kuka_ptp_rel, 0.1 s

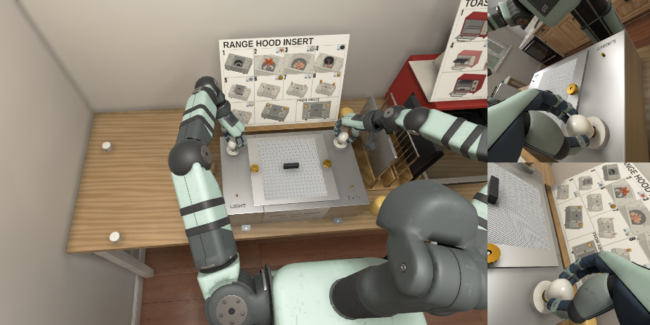R joints 138 37 32 102 20 -16 -61, 548 -184 174, 0 1 -100, 76 65 0, 27, tips 14 19 104, 20 58 105, 5 59 105, -8 34 49. L joints 118 16 25 55 7 -90 -132, 547 185 176, 0 0 -100, 65 76 0, 27, tips 13 -20 104, 21 -60 106, 5 -60 106, -9 -35 47. Torso joints 742. Base. Camera 28 199 975, 48 -5 -87, -7 -100 1

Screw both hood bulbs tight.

R: PTP_REL {A1 0.53, A2 -3.42, A3 1.19, A4 1.75, A5 6.33, A6 5.16, A7 14.43}
R: GRIP(12.6)
L: PTP_REL {A1 -2.56, A2 -3.48, A3 -3.16, A4 -5.54, A5 -6.62, A6 -6.21, A7 -5.16}
L: GRIP(12.3)
